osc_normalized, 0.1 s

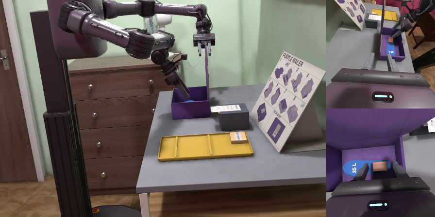R 487 -28 95, 50 -1 -87, -1 -100 0, 72. L 587 246 224, -3 -81 -59, -100 2 3, 36. Base. Camera 523 -1803 567, -8 95 -29, 99 6 -9

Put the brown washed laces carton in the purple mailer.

[-0.010, -0.119, 0.027, 0.000, 0.000, 0.000, -0.38, 0.000, 0.003, -0.001, 0.000, 0.000, 0.000, 0.35, 0.000, 0.000, 0.000]
